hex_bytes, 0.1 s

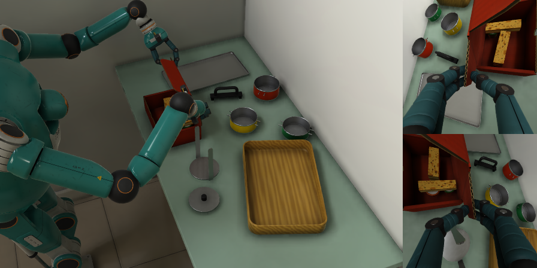R -39 1210 1278, 18 77 61, 92 -35 16, 0, tips 0 -8 145, 12 7 147, -12 8 146. L -138 1208 1557, 51 78 -36, -84 35 -42, 0, tips 0 8 145, 12 -7 147, -12 -8 146. Base. Camera 2151, -2 71 70, 100 2 0

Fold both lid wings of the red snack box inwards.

8047FC7F97F97F882EFFF80080D8008008008008008008008018078018057EF7C2FFF8007F1804800811800800800800800800800
